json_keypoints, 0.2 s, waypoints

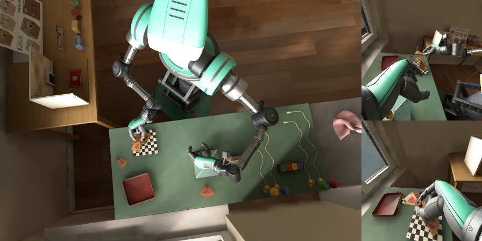R 514 66 940, 55 48 -68, 66 -75 2, 8, tips 17 28 124, 17 59 126, 6 45 63, -10 43 56, -22 42 50. L 359 333 1037, -43 -60 -67, -82 58 0, 28, tips 15 -17 124, 15 -77 125, 6 -44 74, -10 -40 66, -21 -39 59. Base. Camera 447 308 2022, -14 -12 -98, -62 78 0
{"right": {"points": [447.6, 8.3, 1021.4, 504.6, 76.3, 939.3, 523.5, 55.1, 939.8], "thumb": [16.9, 28.4, 124.1], "index": [16.9, 59.0, 125.7], "middle": [6.3, 44.8, 62.7], "ring": [-9.8, 43.2, 56.0], "little": [-21.9, 42.0, 50.5]}, "left": {"points": [410.4, 405.4, 1117.4, 339.5, 346.7, 1036.8, 378.8, 319.0, 1036.7], "thumb": [14.7, -17.1, 124.4], "index": [15.3, -76.7, 125.2], "middle": [6.5, -43.6, 74.3], "ring": [-9.6, -40.1, 65.9], "little": [-21.0, -39.2, 59.2]}, "base": [0.0, 0.0, 0.000]}

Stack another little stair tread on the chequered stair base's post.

{"right": {"points": [447.4, 8.4, 1013.3, 507.6, 73.2, 931.6, 520.9, 58.2, 931.9], "thumb": [18.1, 45.3, 119.1], "index": [18.9, 42.0, 119.3], "middle": [6.3, 44.8, 62.6], "ring": [-9.9, 43.4, 56.0], "little": [-21.6, 42.1, 50.4]}, "left": {"points": [410.8, 405.8, 1117.6, 339.8, 347.1, 1036.9, 379.3, 319.3, 1036.9], "thumb": [15.0, -17.7, 124.4], "index": [15.4, -77.5, 125.3], "middle": [6.5, -43.7, 73.7], "ring": [-9.7, -40.1, 65.4], "little": [-20.8, -39.2, 59.2]}, "base": [0.0, 0.2, -0.001]}
